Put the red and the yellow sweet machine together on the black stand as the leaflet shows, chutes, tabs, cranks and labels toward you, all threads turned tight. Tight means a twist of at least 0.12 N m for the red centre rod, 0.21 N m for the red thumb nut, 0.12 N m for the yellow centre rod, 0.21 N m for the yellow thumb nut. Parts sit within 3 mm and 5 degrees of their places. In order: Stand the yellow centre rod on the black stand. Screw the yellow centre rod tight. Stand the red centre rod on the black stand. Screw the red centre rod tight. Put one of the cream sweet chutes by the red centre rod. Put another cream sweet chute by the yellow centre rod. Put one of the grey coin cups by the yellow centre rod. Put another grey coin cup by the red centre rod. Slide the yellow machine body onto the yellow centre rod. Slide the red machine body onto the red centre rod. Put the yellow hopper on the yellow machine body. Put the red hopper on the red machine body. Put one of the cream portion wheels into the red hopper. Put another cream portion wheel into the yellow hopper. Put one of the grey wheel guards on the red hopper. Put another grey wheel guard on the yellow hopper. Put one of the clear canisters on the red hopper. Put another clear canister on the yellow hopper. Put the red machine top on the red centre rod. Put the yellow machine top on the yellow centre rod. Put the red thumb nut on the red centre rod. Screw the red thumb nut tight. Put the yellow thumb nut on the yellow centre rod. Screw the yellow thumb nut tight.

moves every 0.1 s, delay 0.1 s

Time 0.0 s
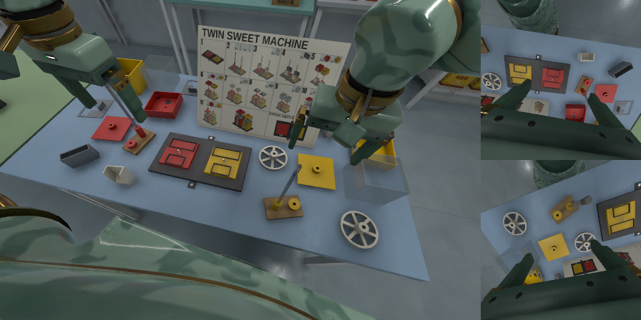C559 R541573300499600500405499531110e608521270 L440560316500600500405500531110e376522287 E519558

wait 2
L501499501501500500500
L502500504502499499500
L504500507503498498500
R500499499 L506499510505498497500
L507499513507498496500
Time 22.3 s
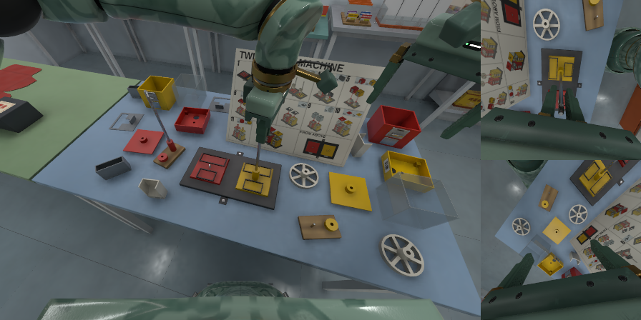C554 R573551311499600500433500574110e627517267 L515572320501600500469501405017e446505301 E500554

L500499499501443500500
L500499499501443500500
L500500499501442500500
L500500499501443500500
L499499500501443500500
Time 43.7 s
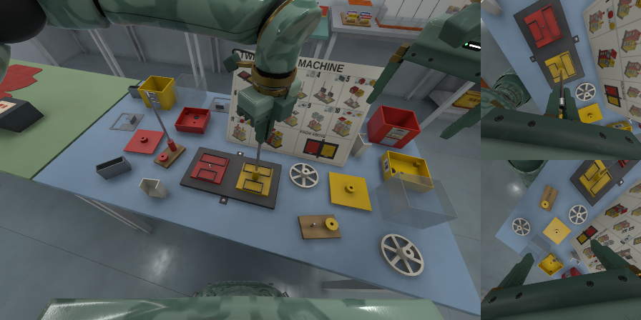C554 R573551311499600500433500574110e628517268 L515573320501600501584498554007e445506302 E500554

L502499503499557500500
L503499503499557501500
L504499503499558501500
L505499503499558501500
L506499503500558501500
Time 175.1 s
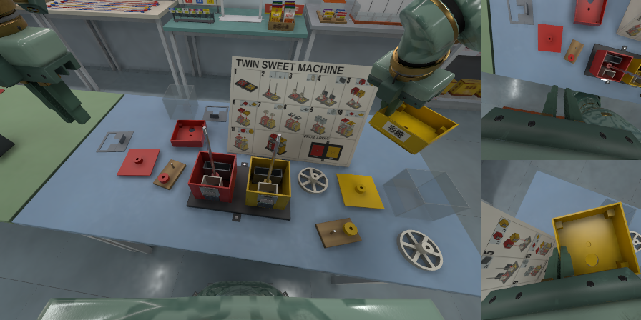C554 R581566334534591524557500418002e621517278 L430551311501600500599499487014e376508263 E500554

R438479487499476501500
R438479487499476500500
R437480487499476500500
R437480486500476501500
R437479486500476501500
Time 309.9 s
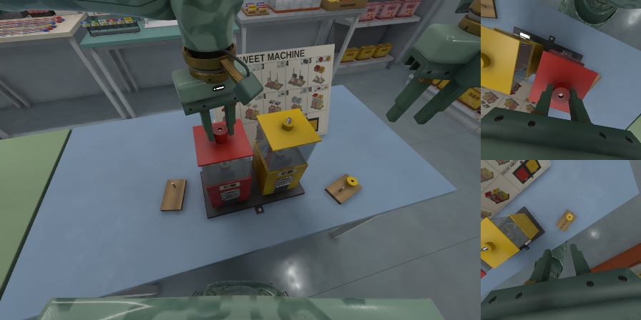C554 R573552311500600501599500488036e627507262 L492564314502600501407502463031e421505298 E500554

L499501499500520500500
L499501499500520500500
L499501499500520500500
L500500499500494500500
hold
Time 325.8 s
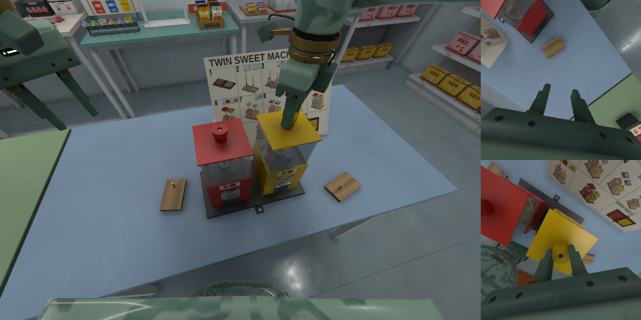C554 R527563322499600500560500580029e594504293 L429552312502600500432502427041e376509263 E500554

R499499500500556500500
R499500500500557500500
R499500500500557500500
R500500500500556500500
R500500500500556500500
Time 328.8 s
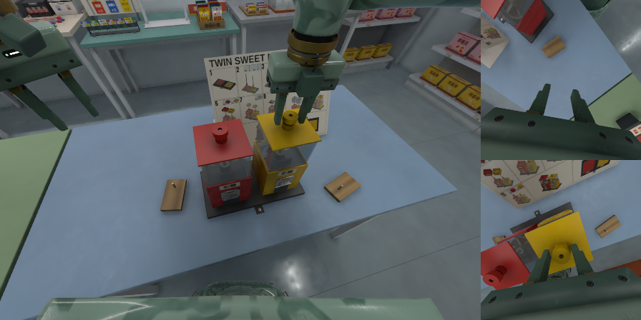C554 R527564323500600500598500522041e593505294 L429552312502600500432502427041e376509263 E500554

R500499499500444500500
R500499500500443500500
R500499500500444501500
R500500499500444501500
R501500499500443500500
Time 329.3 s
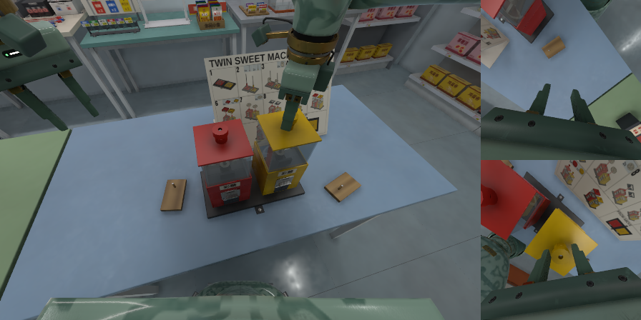C554 R527564323500600500528500596041e593504293 L429552312502600500432502427041e376509263 E500554

R501499499500443500500
R500499500500444500500
R500500500500444500500
R500500500500444500500
R500499499500444500500
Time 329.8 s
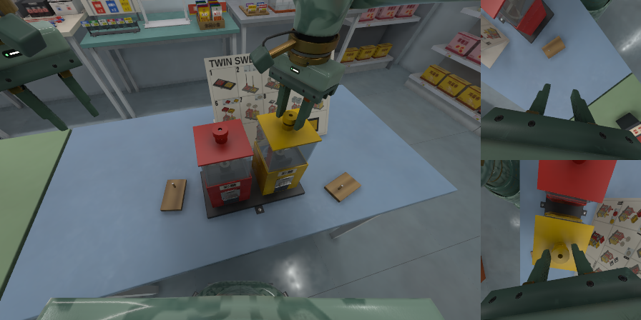C554 R527564323500600500429500570041e593503293 L429552312502600500432502427041e376509263 E500554

R500499499500443500500
R500499499500445500500
R500500499500456500500
R500500500500471500460
R500499500500499500500
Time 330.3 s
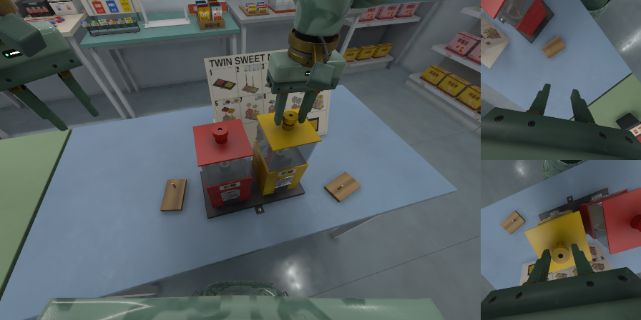C554 R527564323499600500402499479041e593502293 L429552312502600500432502427041e376509263 E500554

R500499499500527500500
R500499499500545500500e499498499
R500499499500554500500
R500499499500556500500
R500499499500556500500
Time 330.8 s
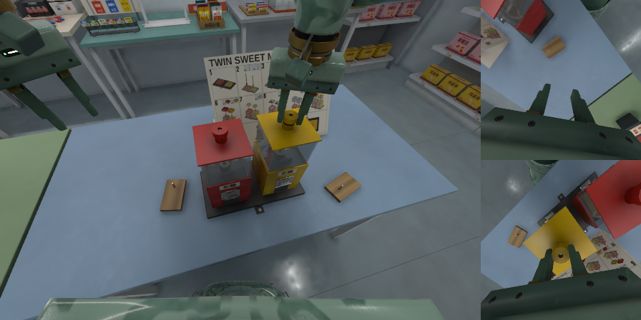C554 R527563323500600500404500528029e593501292 L429552312502600500432502427041e376509263 E500554

R499499499500557500500
R499499499500557500500
R499499499500556500500
R499499500500556500500
R499500500500557500500
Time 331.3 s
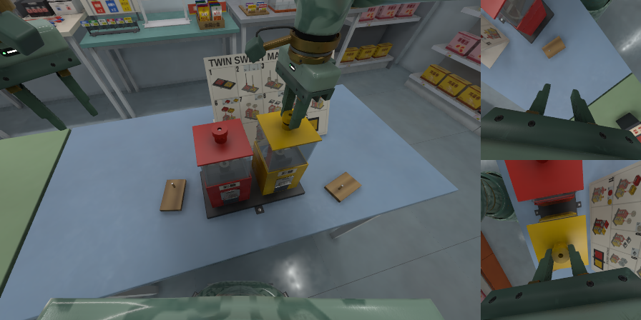C554 R527563322500600500478500598029e593503293 L429552312502600500432502427041e376509263 E500554

R499500500500557500500
R499499500500556500500
R499499500500556500500e500500500
R499499501500557500500
R499499501500557500500
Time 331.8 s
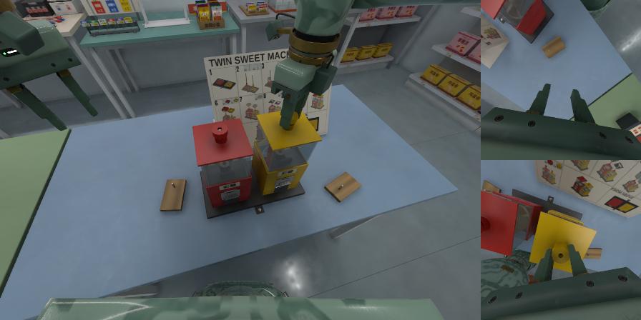C554 R527563322500600500582500557029e593504293 L429552312502600500432502427041e376509263 E500554

R499500501500556500500
R499500501500556500500
R499500501500557500500
R500500501500557500500
R500500501500556500500
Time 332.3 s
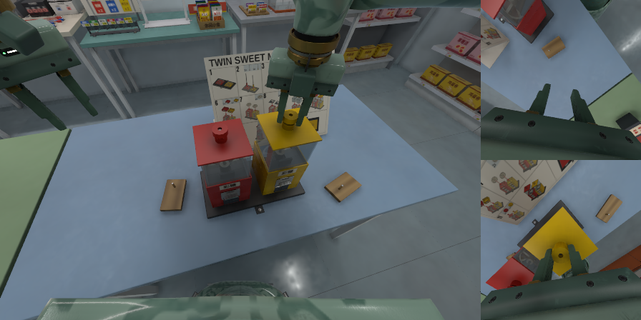C554 R527563322500600500594500465029e594506294 L429552312502600500432502427041e376509263 E500554

R500500501500556500500
R500500501500557500500e501501500
R500500501500557500500
R500500500500556500500
R501500500500555500500
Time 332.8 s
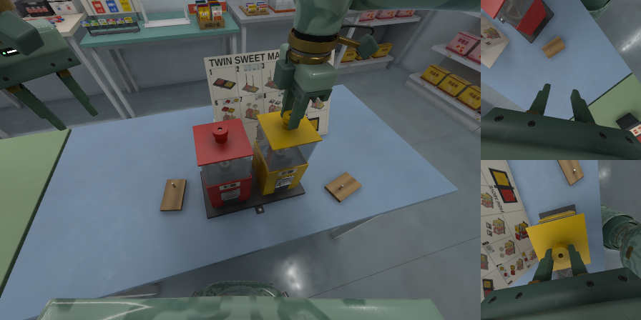C554 R527563322500600500515500401029e594507295 L429552312502600500432502427041e376509263 E500554

R501500500500545500500
R500500500500532500500
R500500500500517500500
hold
hold
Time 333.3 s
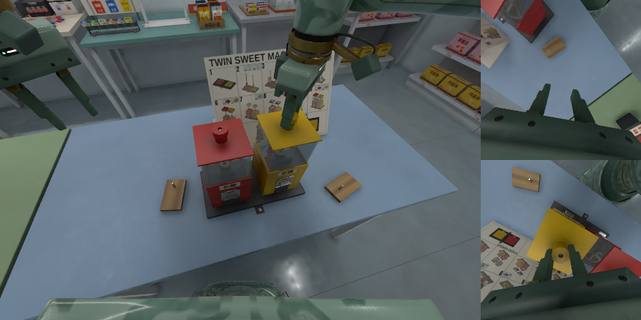C554 R527563323499600500446499416029e594510295 L429552312502600500432502427041e376509263 E500554

R500500499500484500512
R500500499500466500500
R500499500500453500500
R500499500500446500500
R500499499500444500500
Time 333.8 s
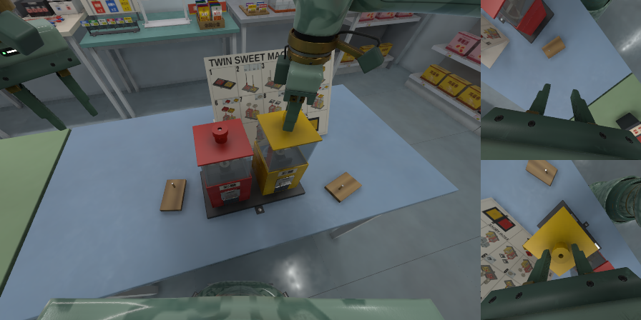C554 R527563323499600500497500400041e594508295 L429552312502600500432502427041e376509263 E500554

R501499499500444500500
R500499500501444500500
R500500500500444500500
R500500499500444500500
R500499499500444501500
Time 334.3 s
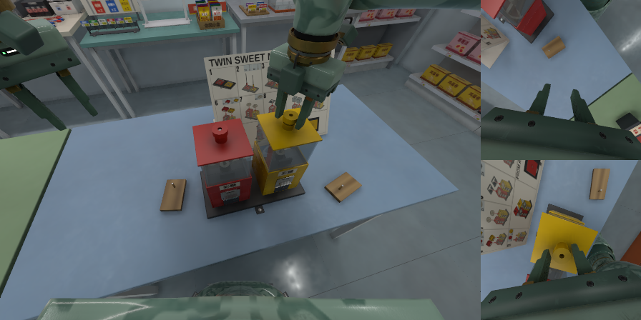C554 R527564323500600500586500449041e594506294 L429552312502600500432502427041e376509263 E500554

R500499499500443500500
R500500500500443500500
R500500500500444500500
R500499499500444500500
R500499499500444501500
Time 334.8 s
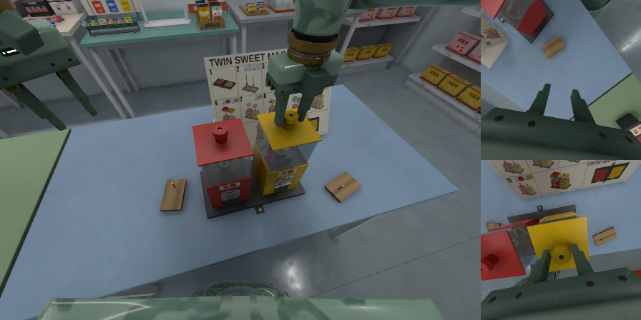C554 R527564323500600500591500542041e593505294 L429552312502600500432502427041e376509263 E500554

R500499499500443501500
R501500500500443500500
R501500500500444500500
R500499499500444500500
R500499499500444500500
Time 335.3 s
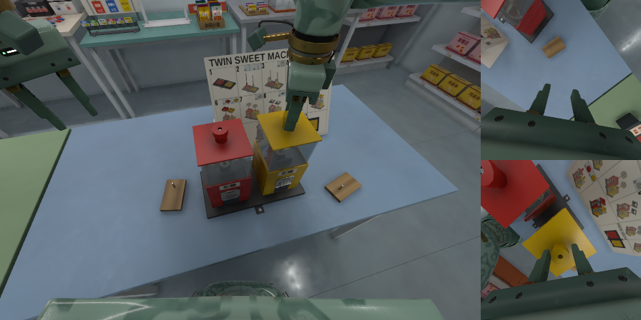C554 R527564323500600500507500600041e593503293 L429552312502600500432502427041e376509263 E500554

R500499500500443500500e499495498
R500499500500443500500
R500500499500444500500
R500500499500444500500
R500499500500443500500
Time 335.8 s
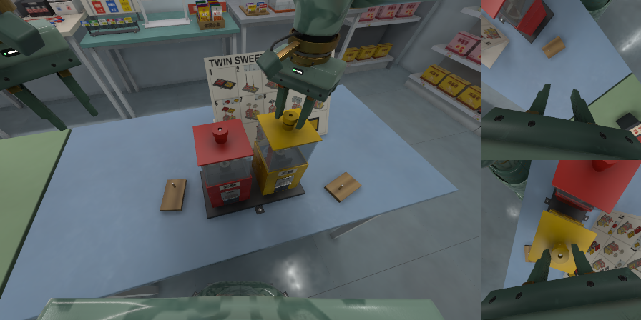C554 R527564323500600500416500554041e593502293 L429552312502600500432502427041e376509263 E500554

R500499500500446500500
R500500499500456500500
R500500499500471500460
R500499500500499500500
R500499500500527500500
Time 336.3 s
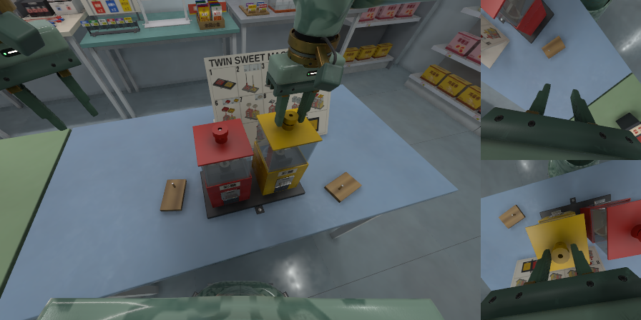C554 R527564323499600500405500470029e593501292 L429552312502600500432502427041e376509263 E500554

R500499499500545500500
R500499500500553500500
R500499500500556500500e499498499
R500499499500557500500
R499499500500557500500
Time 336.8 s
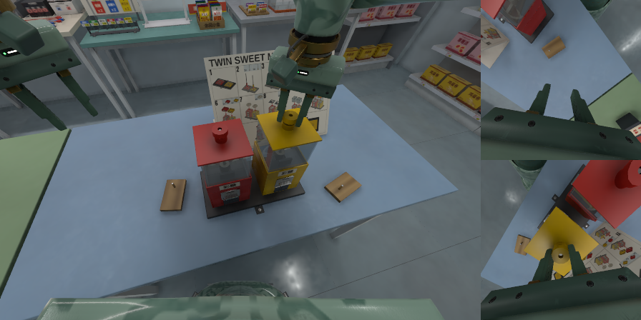C554 R527564323499600500412499547029e593502292 L429552312502600500432502427041e376509263 E500554

R499499500500556500500
R499499500500556500500
R499499500500557500500
R499499500500557500500
R499499500500556500500
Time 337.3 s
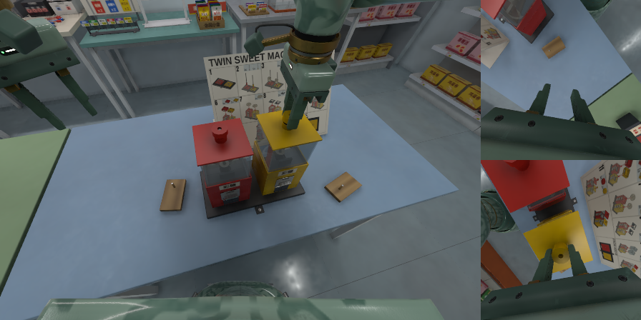C554 R527563322500600500510500599029e593503293 L429551311502600500432502427041e376509263 E500554

R499499500500556500500
R499499500500557500500
R499499500500557500500
R499499500500556500500
R499499500500556500500
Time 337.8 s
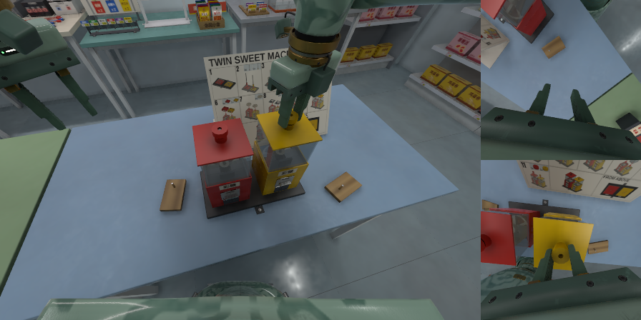C554 R527563322500600500592500538029e594505294 L429551311502600500432502427041e376509263 E500554

R499499500500556500500
R500499501500557500500e499501501
R500499501500557500500
R500499500500556500500
R500499500500556500500
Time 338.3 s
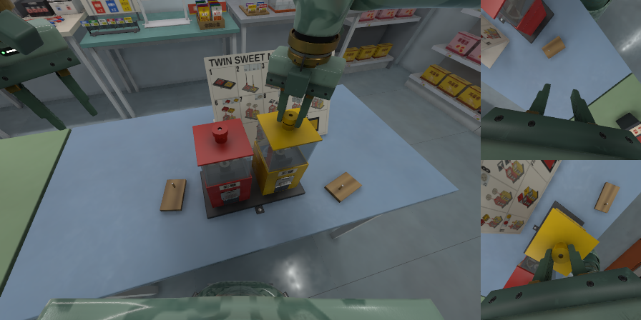C554 R527564322500600500578500438029e594506294 L429552312502600500432502427041e376509263 E500554

R500499500500557500500
R500499500500557500500
R500499500500556500500
R500499500500555500500
R500499500500545500500
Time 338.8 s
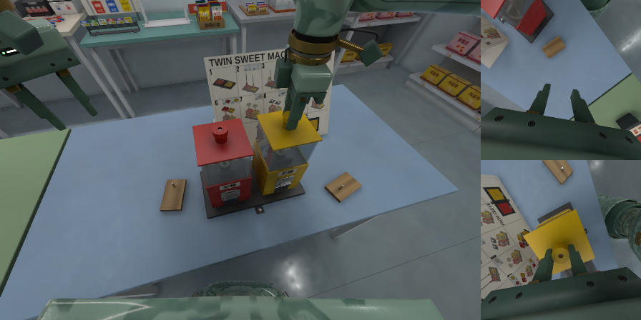C554 R527564322499600500483500401029e594509295 L429552312502600500432502427041e376509263 E500554

R500499500500532500500
R500499500500517500500
hold
hold
R500499500500483500512
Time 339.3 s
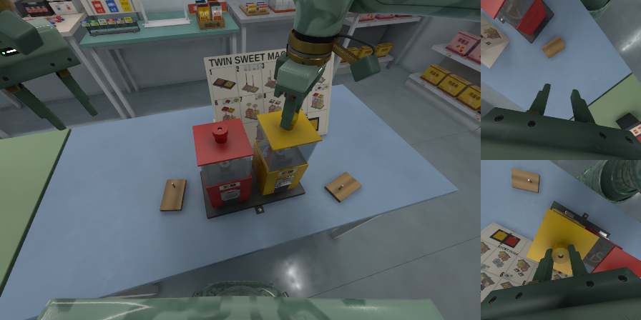C554 R527564323499600500446500416029e595510296 L429552312502600500432502427041e376509263 E500554

R500499499500466500500e499494498
R500500499500454500500
R500500499500447500500
R500499499500444500500
R500499499500443500500
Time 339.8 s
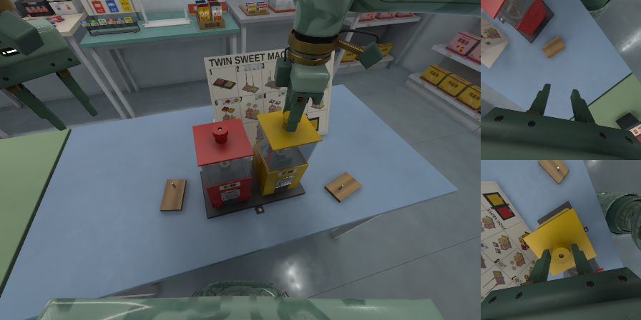C554 R527564323500600500507500400041e594508295 L429552312502600500432502427041e376509263 E500554

R500500500500443500500
R500500500500444500500
R500499499500444500500
R500499499500443500500
R500499499500443500500
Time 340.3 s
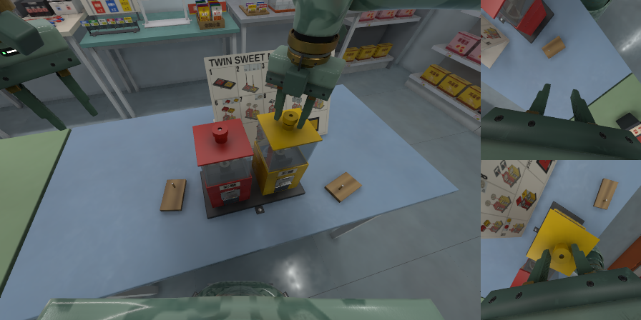C554 R527564322500600500591500459041e594506294 L429552312502600500432502427041e376509263 E500554

R500500500500444500500
R500500500500444501500
R500499499500444501500
R501499499500444500500
R500499500500443500500
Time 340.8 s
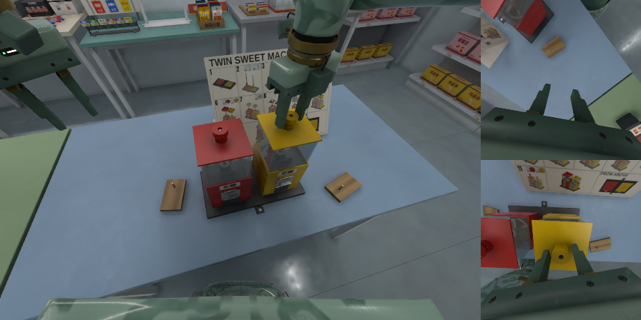C554 R527564322499600500573501568041e593504293 L429552312502600500432502427041e376509263 E500554

R500500500500443500500
R500500499500444500500
R500499499500444500500
R500499499500444500500e500494497
R500499500500443500500
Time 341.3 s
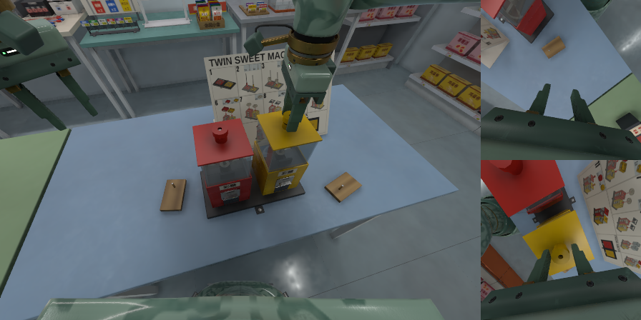C554 R527564322500600500475500597041e593502293 L429552312502600500432502427041e376509263 E500554

R500499500500443500500
R500500500500444500500
R501500499499444500500
R500499499499444500500
R500499500500446500500
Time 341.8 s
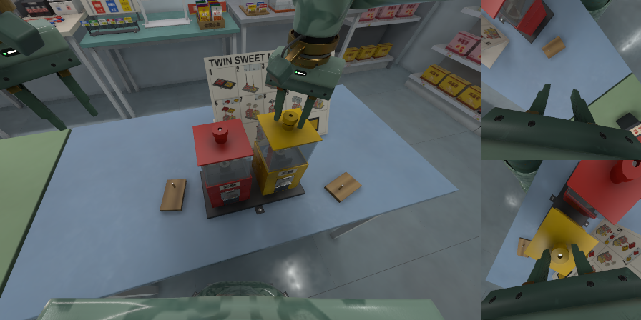C554 R527564322500600500406500534041e593502292 L429552312502600500432502427041e376509263 E500554

R500500500500455500500
R500500499500470500460
R500499499500500500500
R500499499500528500500
R500499499500545500500
